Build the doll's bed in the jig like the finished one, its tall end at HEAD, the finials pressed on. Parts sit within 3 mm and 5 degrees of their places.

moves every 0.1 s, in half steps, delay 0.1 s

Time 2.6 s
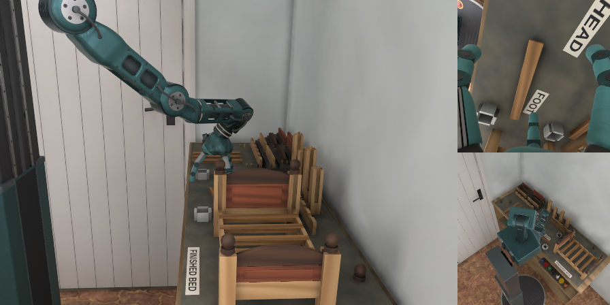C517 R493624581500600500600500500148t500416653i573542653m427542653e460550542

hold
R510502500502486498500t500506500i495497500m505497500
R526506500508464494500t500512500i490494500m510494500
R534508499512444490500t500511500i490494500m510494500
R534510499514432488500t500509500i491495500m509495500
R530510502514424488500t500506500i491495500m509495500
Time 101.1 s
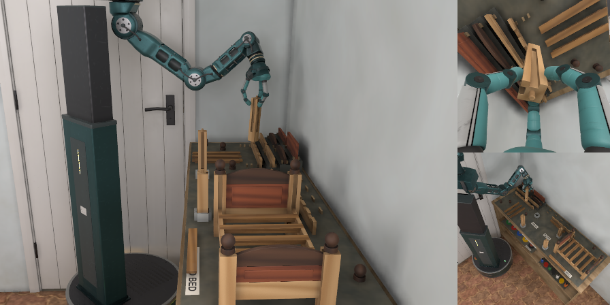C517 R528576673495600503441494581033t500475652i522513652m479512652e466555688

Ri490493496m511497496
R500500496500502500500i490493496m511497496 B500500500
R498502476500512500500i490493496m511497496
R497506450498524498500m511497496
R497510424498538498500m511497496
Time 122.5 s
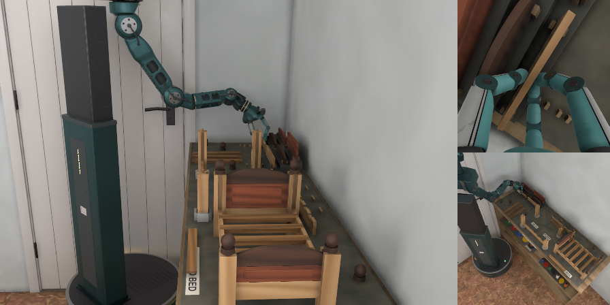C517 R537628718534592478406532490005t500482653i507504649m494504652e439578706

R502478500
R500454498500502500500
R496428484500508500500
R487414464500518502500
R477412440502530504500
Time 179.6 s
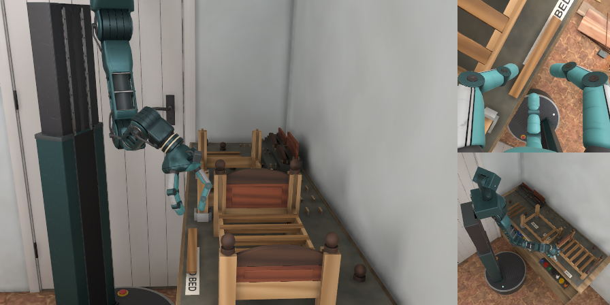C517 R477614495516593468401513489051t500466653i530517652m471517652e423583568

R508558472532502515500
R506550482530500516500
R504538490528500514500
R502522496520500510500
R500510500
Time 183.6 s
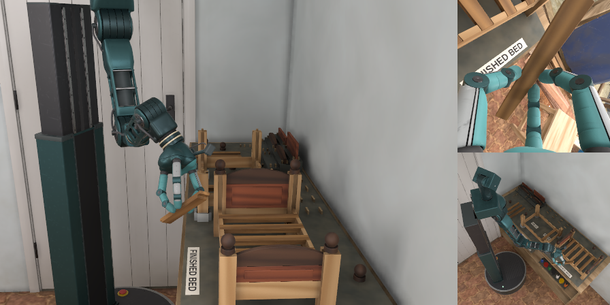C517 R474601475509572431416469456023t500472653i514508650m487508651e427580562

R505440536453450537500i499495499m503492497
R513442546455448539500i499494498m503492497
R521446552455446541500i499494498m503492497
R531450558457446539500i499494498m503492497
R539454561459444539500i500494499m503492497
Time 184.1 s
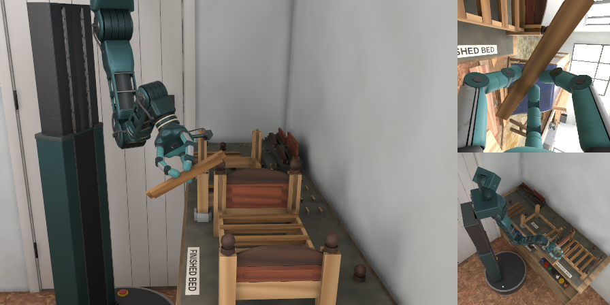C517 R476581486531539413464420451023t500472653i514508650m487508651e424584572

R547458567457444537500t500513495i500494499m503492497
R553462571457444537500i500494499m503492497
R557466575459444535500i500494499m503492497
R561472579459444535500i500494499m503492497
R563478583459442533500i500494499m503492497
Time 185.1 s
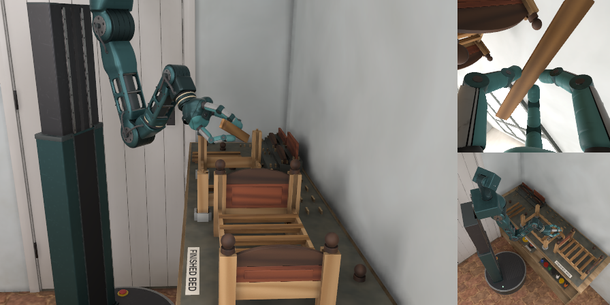C517 R508566529588525459541416535023t500472653i515508651m487508651e428586584

R547524583461446541500i500494498m503492497
R541534577463448543500i500494498m503492497
R531542572467450545500i500494499m503492497
R523548564469452546500i500494499m503492497
R513556556473456548500i500494499m503492497
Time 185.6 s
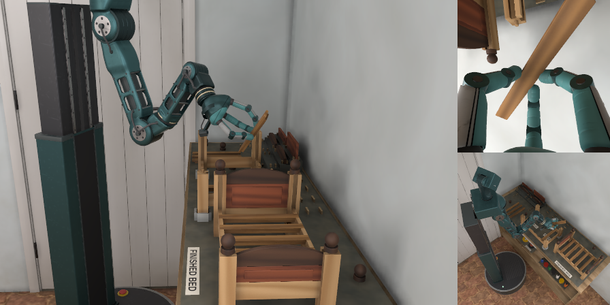C517 R520574551586551491537452580023t500472653i515508650m487508651e435585587

R505558548475460550500i500494499m503492497
R497560540477462550500i500494499m503492497
R489562534479464552500i500494499m503492497
R480562526483466552500i500494499m503492497
R474562522485468552500i500494499m503492497
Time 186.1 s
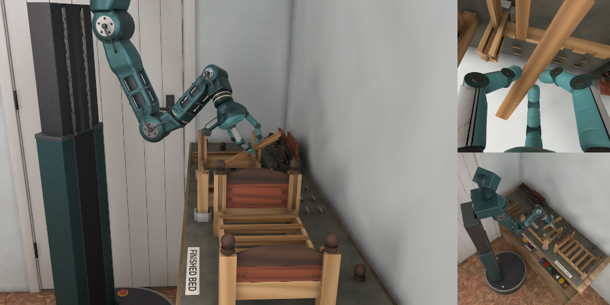C517 R520592564553585502517487598023t500472653i515509650m487508651e442583590

R466564517487470554500i500494499m503492497
R462564513489474554500i500494499m503492497
R462556509493482544500i500494499m503492497
R466546507498490530500i500494499m503492497
R478528502500496516500i500494499m503492497
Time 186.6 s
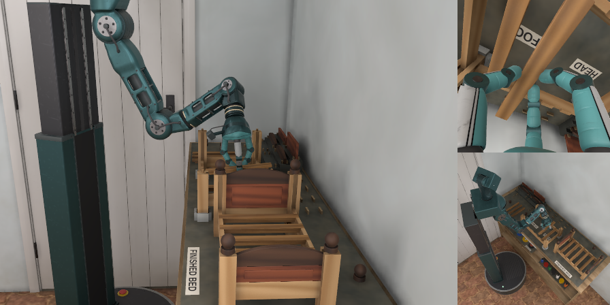C517 R509609569507600500494500600023t500472653i515509651m487508651e446581593

Ri500494499m503492497
Ri500494499m503492497
Ri500494499m503492497
R502500502i500494499m503492497
R504510504492498500500i500494499m503492497
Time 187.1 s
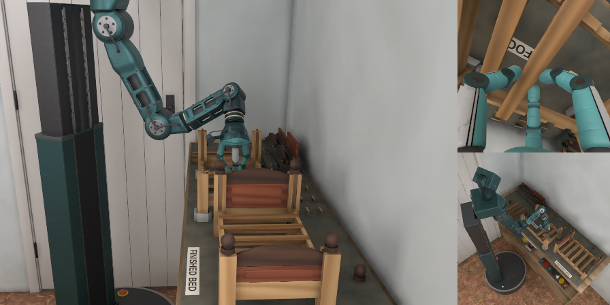C517 R506612569500600500492500600023t500472653i515509651m487508651e445581593

R504520506488498502500i500494499m503492497
R502522506490498502500i500494499m503492497
R502518502i500494499m503492497
R500516500i500494499m503492497
R500514500i500494499m503492497
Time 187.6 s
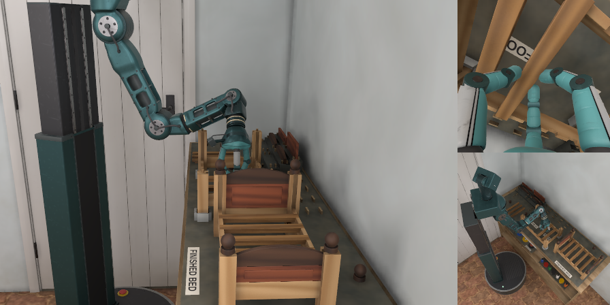C517 R507617570499600494491506599023t500472653i515509651m487508651e444582595

Ri500494499m503492497
Ri500494498m503492497
Ri500494498m503492497
Ri500494499m503492497
Rt500510496i500496499m503495498
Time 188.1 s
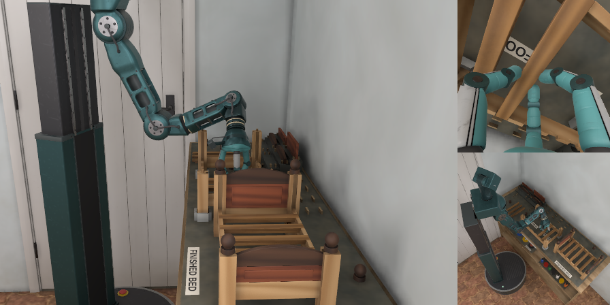C517 R507619570499600494491506599023t500472653i515509650m487508651e443582595

Rt500503499i500498500m501498499
Rt500499500i501500500m499500500
Rt500499500i501501500m499501500
Rt500499500i502501500m498501500
Rt500499500i503502500m498501500
Rt500495499i507504500m493504500
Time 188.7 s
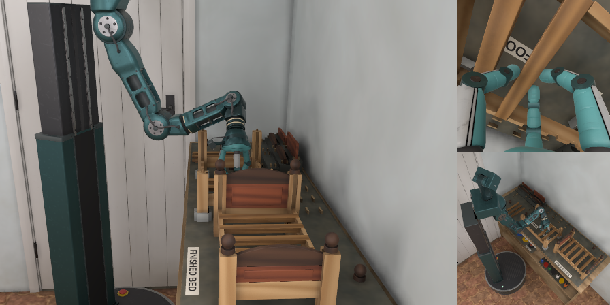C517 R507618570499600494491506599028t500469653i516509650m485509652e443582595

Rt500492499i511506501m486508500
Rt500495500i510506502m488507501
Rt500499500
R500498500t500503500i504502501
R500482500500500498500m498501500
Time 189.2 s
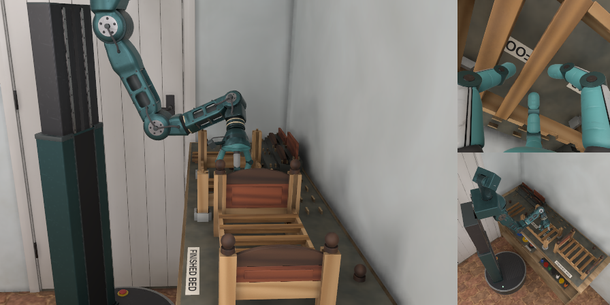C517 R507618570499600494491506599050t500463653i528516652m472516652e443582595

R500462506500498492500
R504452530500492482500
R509454560500484474500
R511464590502474474500
R514476612504468478500
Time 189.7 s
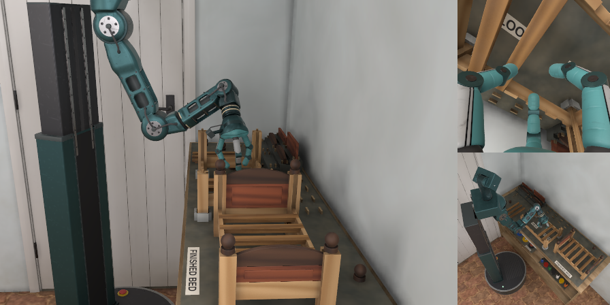C517 R509609576512599494485508599051t500466652i529517652m471517652e440583597

R512488620504468484500
R510498620504468488500
R506504620504468492500
R500506620506468494500
R494508620506468496500
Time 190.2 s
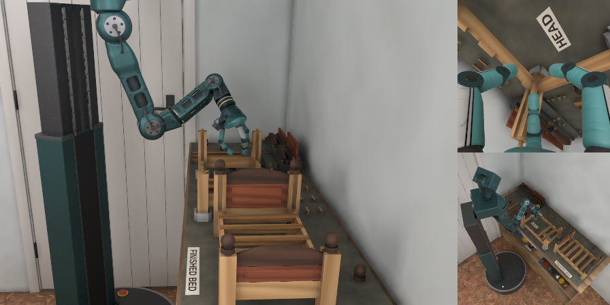C517 R512606608527596502458510590051t500466652i529517652m471517652e435585605

R488512620504470498500
R482516618504470498500
R478518618504470500500
R474520616504470502500
R470522614502472504500
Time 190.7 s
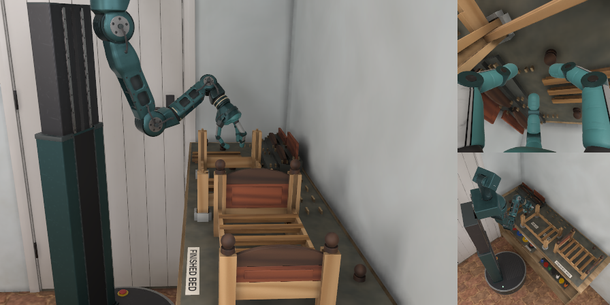C517 R508610642527595513434508575051t500466652i529517652m471517652e432585613

R464526611500474506500
R460530611498474506500
R456534607496474508500
R454538603494476510500
R455544593488478514500
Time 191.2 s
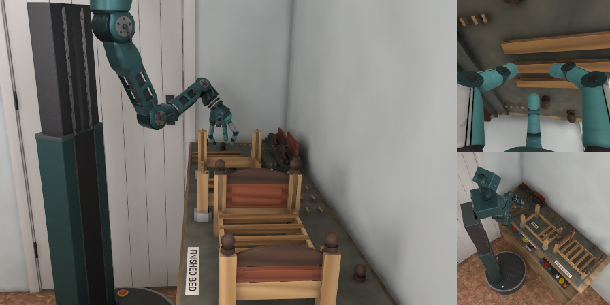C517 R496619675516597517416505554051t500466652i529517652m471517652e432582624

R461548577482482516500
R475542550478490516500
R488534526478496516500
R496518508486498510500
hold
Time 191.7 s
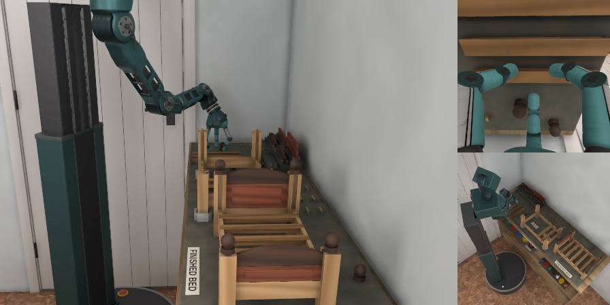C517 R489630690501600500410501544051t500466652i529517652m471517652e437572640

hold
hold
hold
R500516500t500505500i496498500m504498500
R500528502
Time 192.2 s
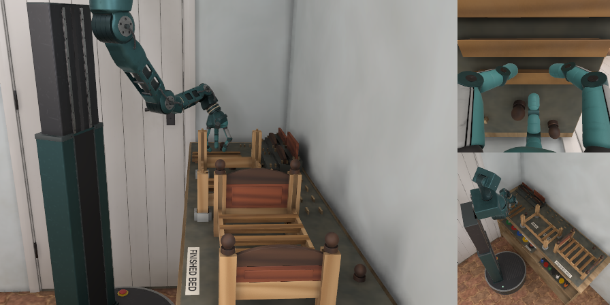C517 R488630689501600500410501544051t500466652i529517652m471517652e437571641

R500528500t500505500i496498500m504498500
R498520500502500500500t500505500i496498500m504498500
Rt500505500i496498500m504498500
Rt500505500i496498500m504498500
R500502500t500505500i496498500m504498500
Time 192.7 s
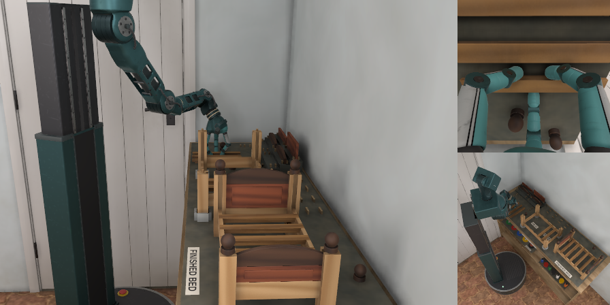C517 R488635690500600500410500544036t500475652i523513652m476514652e437571641

Rt500502500i496498500m501500500
R502502500t500499500i495497500
hold
Ri494497500
R502504500500500500500i494496499
Ri493496499
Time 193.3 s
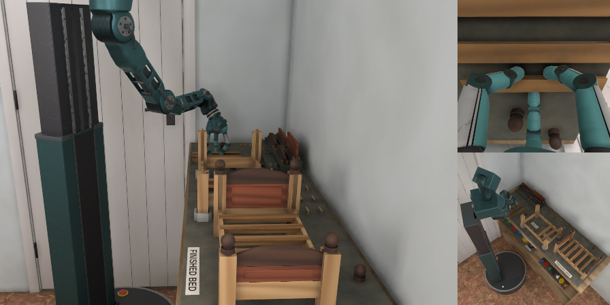C517 R488635689500600500410500544034t500475653i521512654m477514653e437571641

Ri493496499
Rt500501500i497498499
Rt500504499i493496497m506497498
R504504502t500508497i489493494m510494496
Rt500509496i487492493m513493494
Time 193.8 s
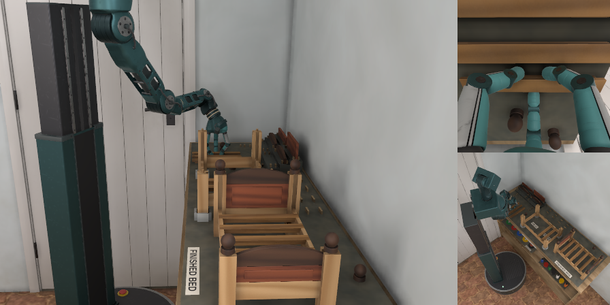C517 R488635689500600500410500544033t500476653i520511654m476514653e438571641

R502498500m512493495
R500478500
R500450500
R504416496i492495496
R508392490
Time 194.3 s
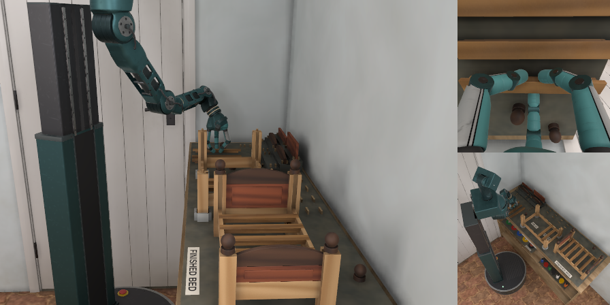C517 R489630690500600500410500544024t500482650i514508651m476514653e437571641

R516380482
R524378474t500503499
R531384460
R537392447
R547416429
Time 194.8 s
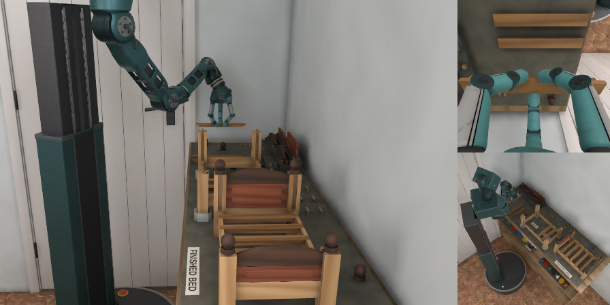C517 R493602685501600501410500544024t500482650i514508651m476514653e442569642

R553440411
R550470395
R546490385
R536500377
R524500374
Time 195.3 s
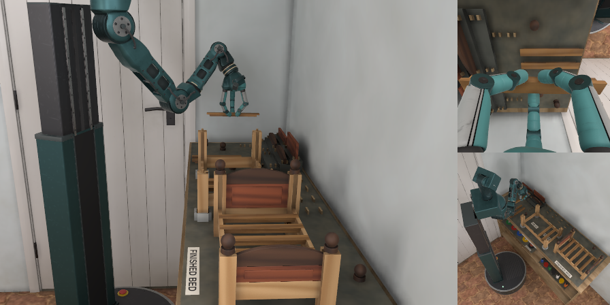C517 R506585659500600501410500544024t500482650i514508651m476514653e451569633

R508500374
R498500374
R486502376
R478506382
R476530404
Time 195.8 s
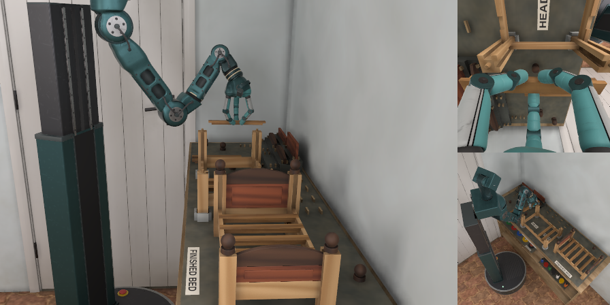C517 R508585624500600501410500543024t500482650i514508651m476514653e451576614

R479560432
R487590466
R496604490
R500594500
R500570500
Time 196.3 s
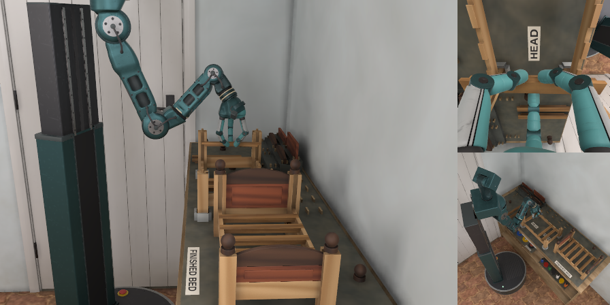C517 R504603608500600501410500543024t500482650i514508651m476514653e437585603

R500536500
R500512500
hold
hold
R498508498506496500500
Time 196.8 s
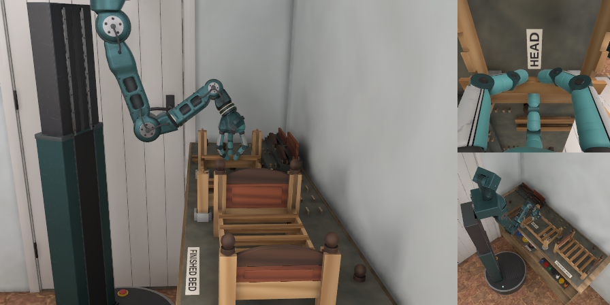C517 R504613608500600500410500544024t500482650i514508651m476514653e431586602

R496516494514496500500
R496518494512498498500
R498516498506498498500
R498514500
R500514500
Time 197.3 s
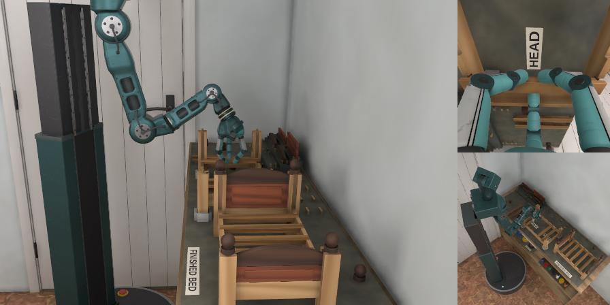C517 R503617608501600508409498541024t500482650i514508651m476514653e428587600

R500510500
hold
hold
R500498500
hold
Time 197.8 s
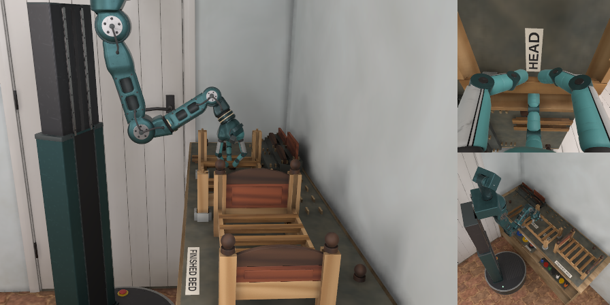C517 R503619608501600508409497541024t500482650i514508651m476514653e427587600

Rt500499500i498499498m509495496
Rt500490502i508505501m501500499
Rt500485502i515508502m495503500
Rt500486502i515509502m494503500
Rt500493501i510506501m494503500
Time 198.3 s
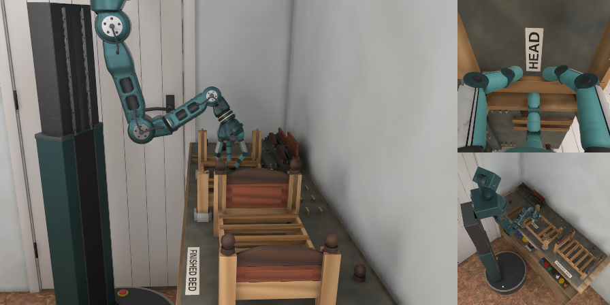C517 R503619608501600508409498541041t500470652i523513652m474515653e427587600

Ri504502500m498501500
hold
R500498500
R500482500
R500460502
R496438518
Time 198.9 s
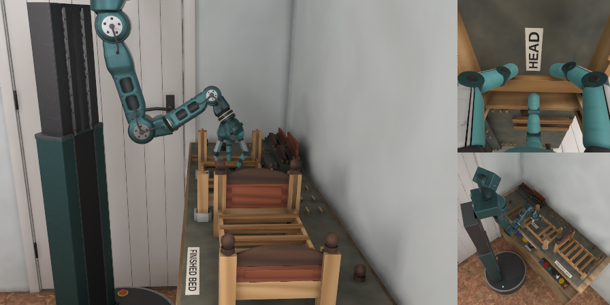C517 R503618608501600508409497541051t500466653i530517652m471517653e428587600

R493426538498500502500
R487432566
R481450592496502502500
R480474606
R478496610496500500500
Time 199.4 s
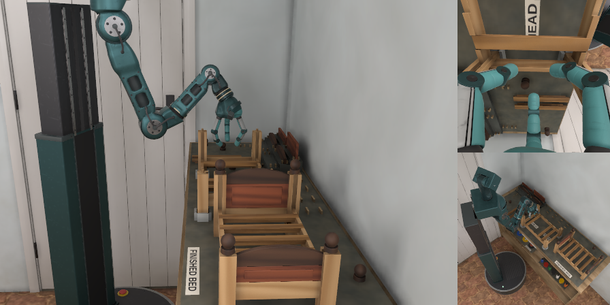C517 R501600621501600506409498542051t500466653i530517652m471517653e436584607

R478512610
R478522608498502502500
R478534604498502502500
R480542602498502500500
R482552600498500500500
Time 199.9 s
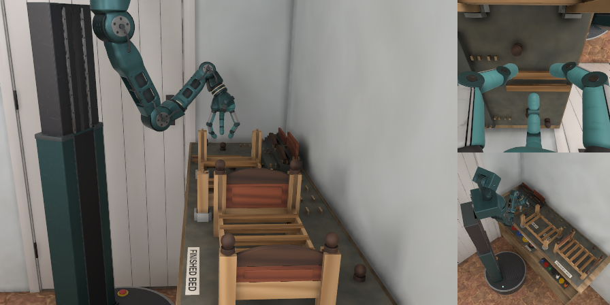C517 R494604651500600502410499543051t500466653i530517652m471517653e437581620

R481562594498500500500
R483572580
R487576564500500500500
R491570540
R496556520
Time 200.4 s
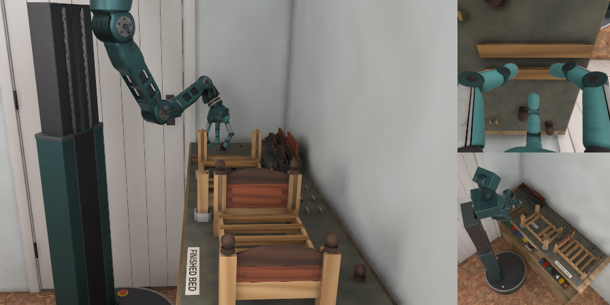C517 R490620673500600500410500543051t500466653i530517652m471517653e435578631

R498532506
hold
hold
hold
R502514500500502500500t500506500i496498500m505497500
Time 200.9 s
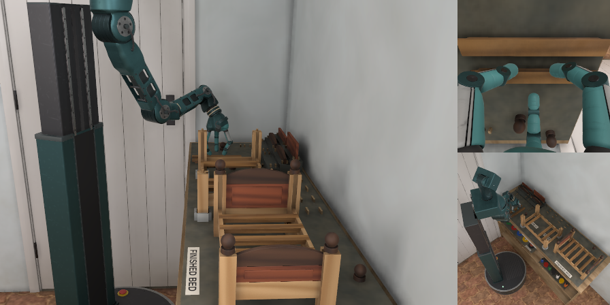C517 R489629677500600500410500543051t500466653i530517652m471517653e435578631

R502528500
R502528500t500506500i496498500m505497500
R500520500t500506500i496498500m505497500
R500510498t500506500i496498500m505497500
Rt500506500i496498500m505497500
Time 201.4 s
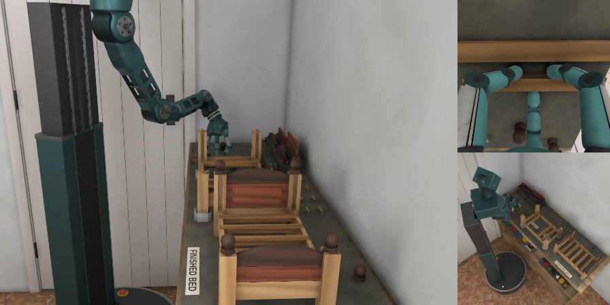C517 R489635677500600500410500544039t500474653i525515652m476514653e435578632

Rt500501499i496498500m501500499
R500502500i496498500
Ri496497500
Ri495497500
hold
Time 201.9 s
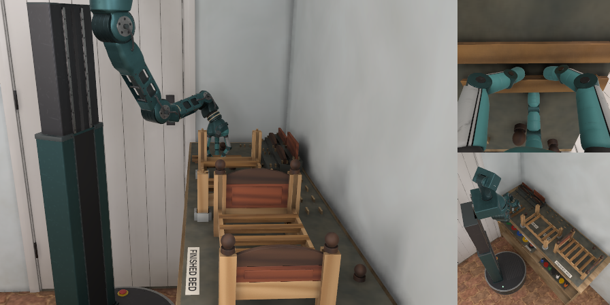C517 R489635677500600500410500544033t500476652i521512653m477513653e435578631

Ri494497499m501500500
R502502502500500500500t500499500i494496499
Ri494496499
Rt500501500i497498499m502499499
R500502500t500505498i493496496m507496497
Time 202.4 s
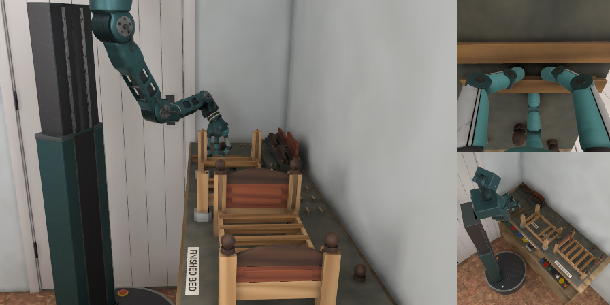C517 R489635677500600500410500544032t500476652i518511653m476514653e435578632

Rt500508497i490494494m511494495
Rt500508497i489494494m512493495
R500496500
R500478500
R502456498t500503499
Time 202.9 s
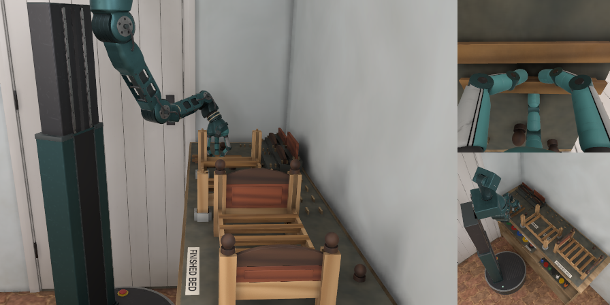C517 R489635677500600500410500544025t500481650i514508651m476514652e435578631

R510428490
R520406478
R531398462
R541400445
R545410433
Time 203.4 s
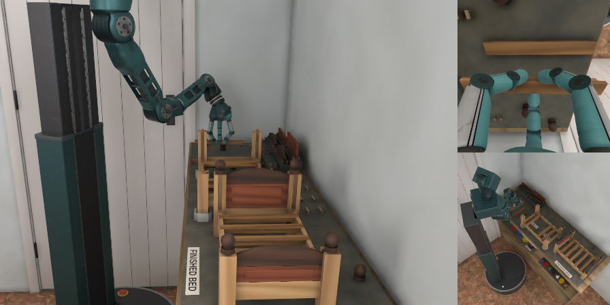C517 R492618674500600500410500544024t500482650i514508651m476514652e438577631

R547418425
R545426415
R543434405
R538444397
R530454394
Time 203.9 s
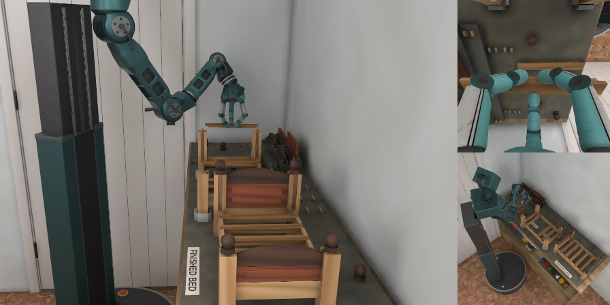C517 R506593651500600500410500544024t500482650i514508651m476514652e448574626

R520468386
R512480382
R502498380
R492516384
R484542390
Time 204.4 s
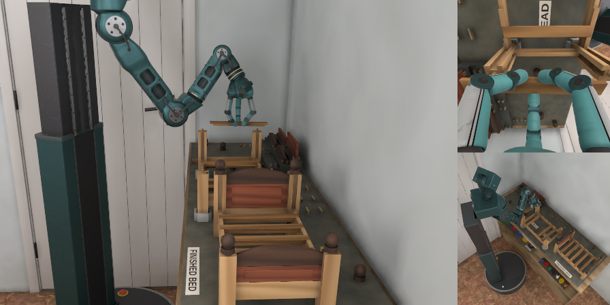C517 R510586620500600500410500544024t500482650i514508651m476514652e452576612

R480564402
R479582424
R481592444
R487584466
R494562486500498498500
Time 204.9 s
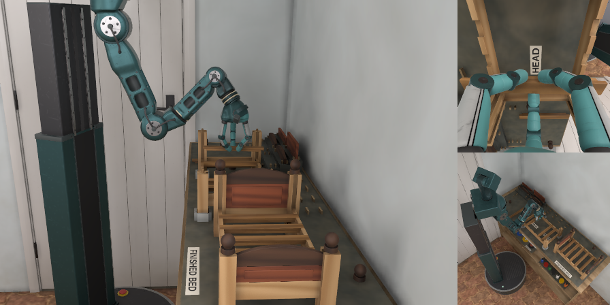C517 R506601597499600500410499544024t500482650i514508651m476514652e437585599

R500534496
hold
hold
hold
R498510498506498500500
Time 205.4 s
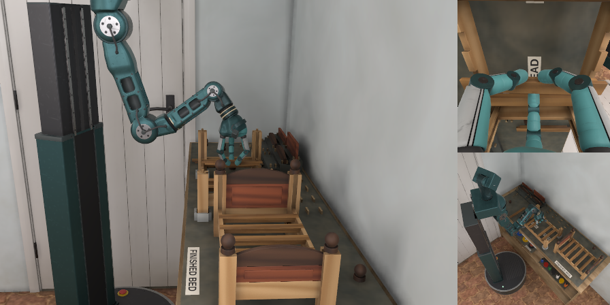C517 R505612594500600500410500543024t500482650i514508651m476514652e431586598

R498522496510496500500
R498522496508498500500
R500516500504498500500
R500514500
R500514500
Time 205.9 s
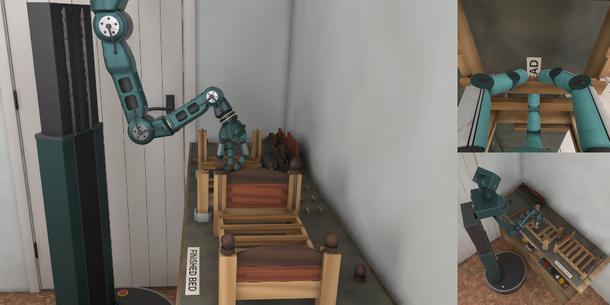C517 R505617594500600506409498541024t500482650i514508651m476514652e429587597

hold
hold
R500500500
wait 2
Rt500499500i498499498m508495497
Rt500491502i508505501m500500499
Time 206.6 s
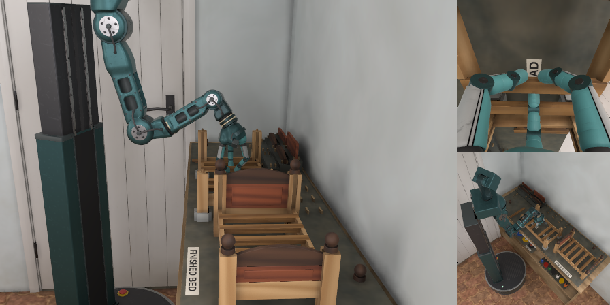C517 R505619594500600506409498541024t500482650i514508651m476514652e428587597

Rt500485502i515508502m495503500
Rt500486502i515509502m494503500
hold
Rt500498500i504502500
hold
